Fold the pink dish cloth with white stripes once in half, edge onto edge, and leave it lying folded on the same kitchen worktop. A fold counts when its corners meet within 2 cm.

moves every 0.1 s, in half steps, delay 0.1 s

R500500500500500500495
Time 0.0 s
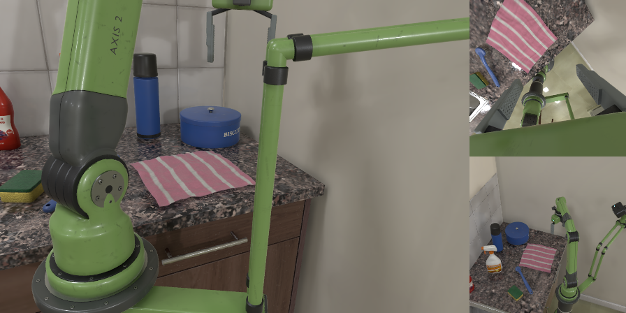C523 R502522417500600500600500495104

R491506504500504500500
R474514512500512500487
R456524521499520498500
R441532528499528498487
R429540532500532500500
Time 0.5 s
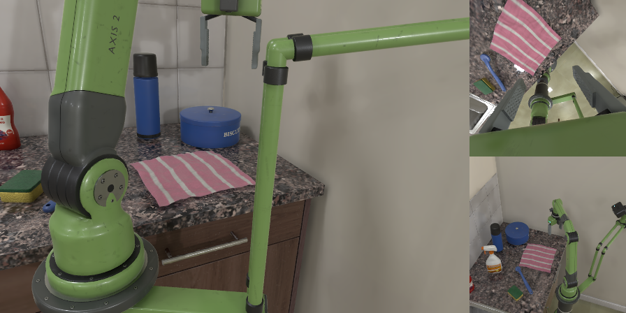C523 R494527421501600499598499482083

R422542537500536500485
R418546538500538500500
R418546538500538500486
R418548538499538498500
R418552540499538498486
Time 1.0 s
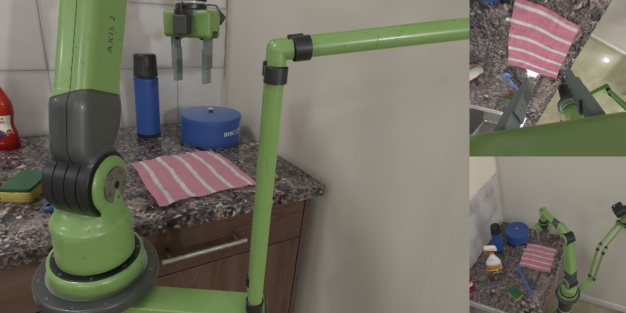C523 R473539431502600498587498451058

R419560539500538500500
R421564538500538500488
R425572534500536500500
R429578532500534500493
R438582527500530500500
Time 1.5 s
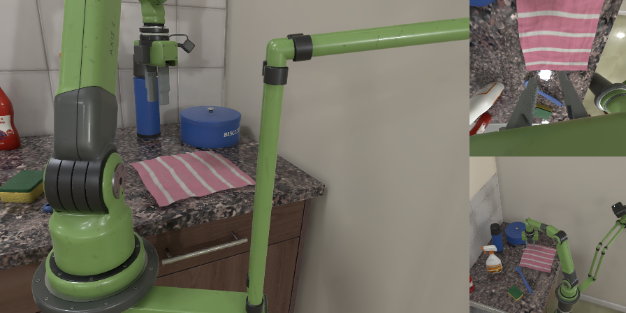C523 R453557441502600497567496426033

R447588526502526499495
R454586522502522499500
R462576519501518502500
R471560515501514502500
R480542510500510500500
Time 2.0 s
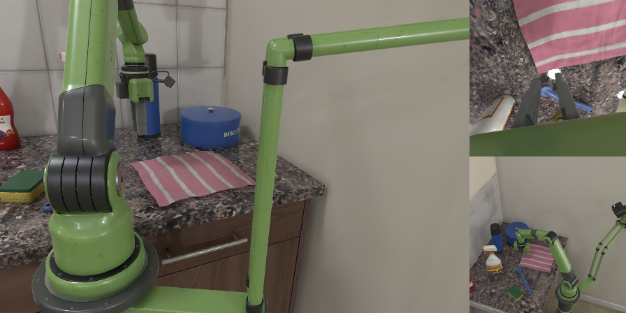C523 R441577446502600496552496414028

R489522506500506500500
R495508504
hold
R500500500
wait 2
R500502500
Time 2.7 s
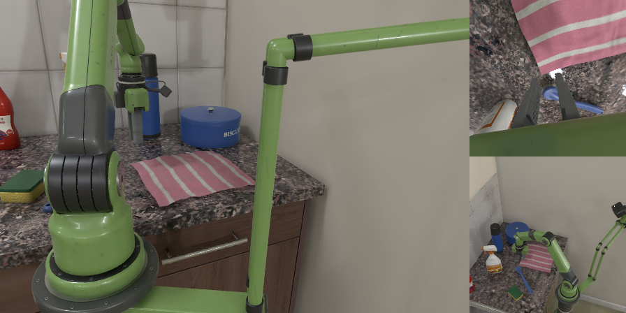C523 R440580447502600496549496413028

R495522504
R490546507500498500500
R486568511
R484576512500498500500
R489564508
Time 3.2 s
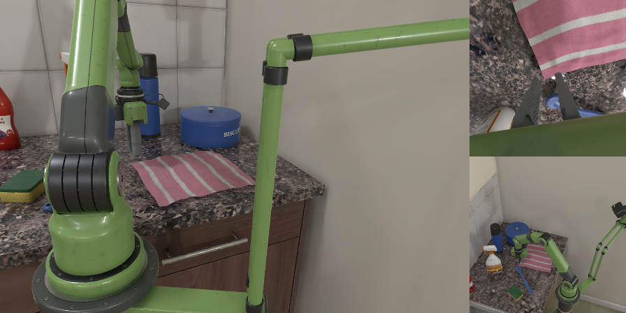C523 R437593449502600496550496414028

R495546504
R500522500
hold
hold
R502508496500500500493
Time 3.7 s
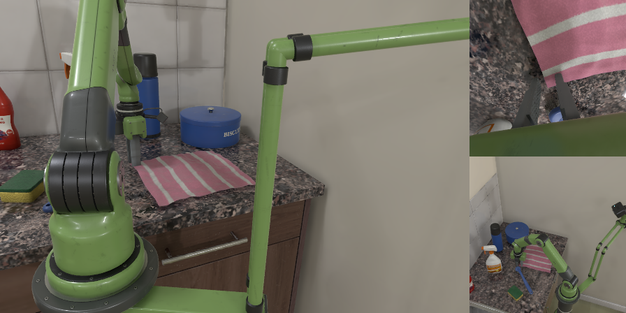C523 R437598449502600497551496414027

R504508495500500500486
R506508491
R505506494500500500488
R505506494
R504504495500500500495
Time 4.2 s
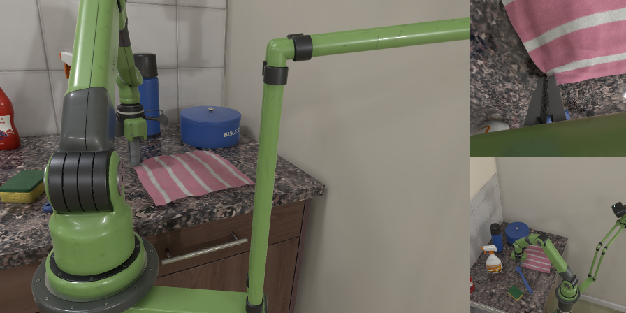C523 R437599448502600497551497414007

R504506492
R505504494
R504504495
hold
hold
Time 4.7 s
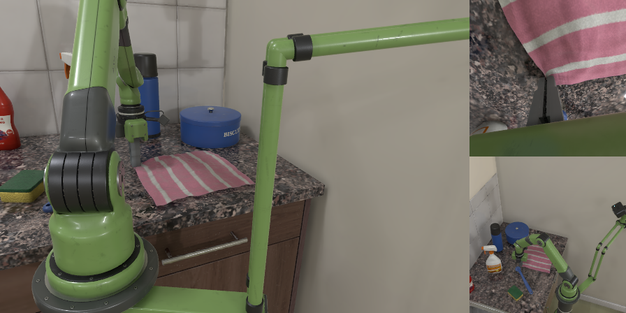C523 R438599447502600497551497414002

R506486495
R512466493
R526452488500502500500
R541448481500504500500
R555452476500506500500
R567460472500506500500
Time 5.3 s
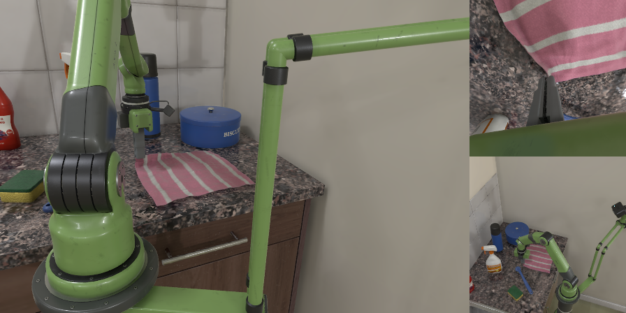C523 R444589444501600497549497413002

R576476465500506500500
R584492461500506500500
R587508459502504499500
R587518459502504499500
R584526456500504500500
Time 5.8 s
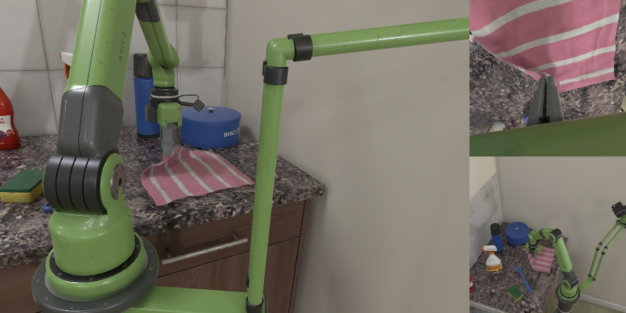C523 R465586434501600498545498411002

R579530452500504500500
R568530441502504499500
R549526430502506499500
R519520420500506500500
R488514416500506500500
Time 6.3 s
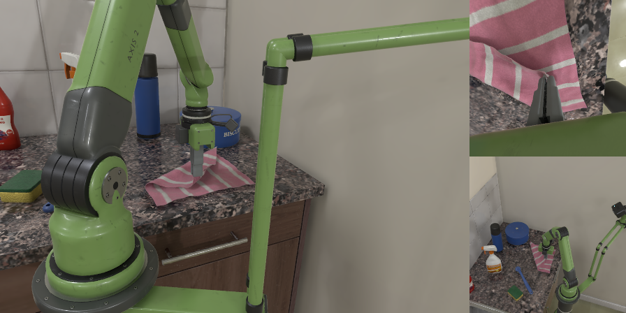C523 R483594419500600499541499409002

R465508421500506500500
R454504430500504500500
R448504444500504500500
R446504456501506502500
R451504472
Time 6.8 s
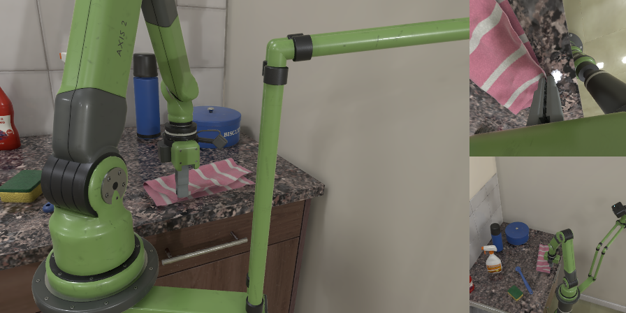C523 R472596401501600500537499407002

R460504488501504502500
R475504497
hold
hold
hold
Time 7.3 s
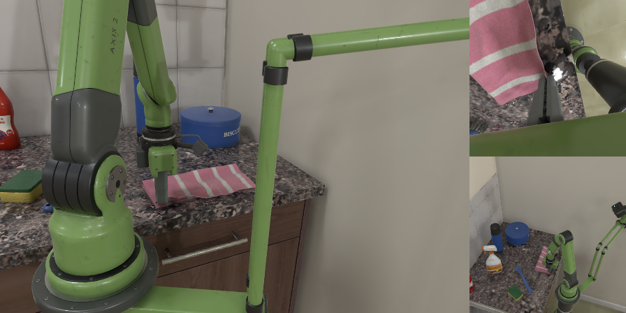C523 R465596398500600500535500406002

R500500500500500500519
hold
hold
hold
hold
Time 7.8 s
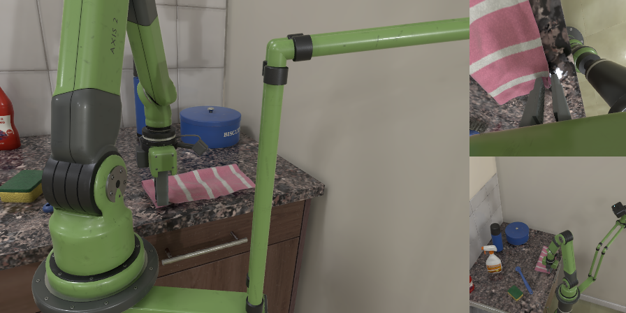C523 R465596398500600500535500406021

hold
R502500496
R506502491
R504502489
hold
hold
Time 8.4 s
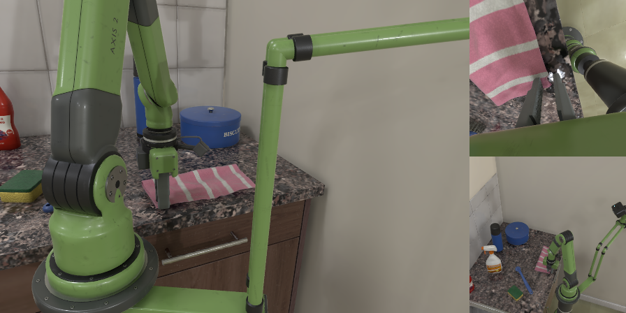C523 R466597397500600500535500406021

hold
R501482504500500500505
R499462508500500500522
R497440512
R494428515497500500531
R492422516
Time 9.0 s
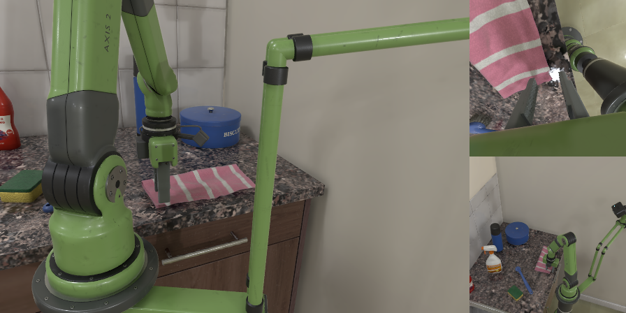C523 R465587398500600500535500406045

R492424516500500500523
R494440512
R494460509
R496480505
hold
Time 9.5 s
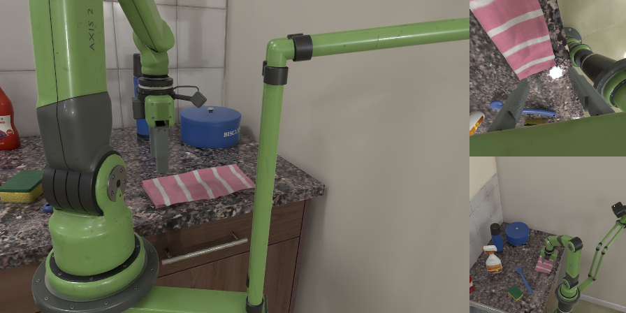C523 R464572402500600500535500406073

hold
hold
hold
hold
hold
